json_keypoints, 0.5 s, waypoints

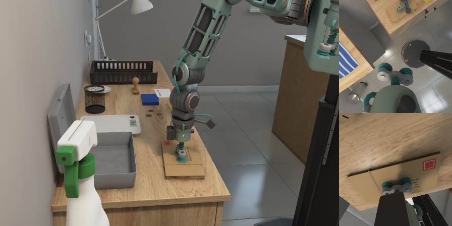R 459 -375 15, -1 -1 -100, -75 -66 1, 0. L 457 -26 389, -1 -16 -99, -100 7 0, 40. Camera 1238 124 535, -76 -53 -38, -59 81 4
{"right": {"points": [460.3, -373.6, 134.9, 466.6, -368.2, 14.8, 451.6, -381.4, 15.1]}, "left": {"points": [458.2, -6.5, 507.9, 427.5, -23.7, 389.3, 487.4, -27.7, 389.6]}}

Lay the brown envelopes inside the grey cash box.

{"right": {"points": [482.3, -395.1, 212.3, 488.2, -389.2, 92.1, 473.2, -402.4, 92.4]}, "left": {"points": [458.4, -6.7, 507.8, 427.7, -23.9, 389.3, 487.6, -27.8, 389.5]}}
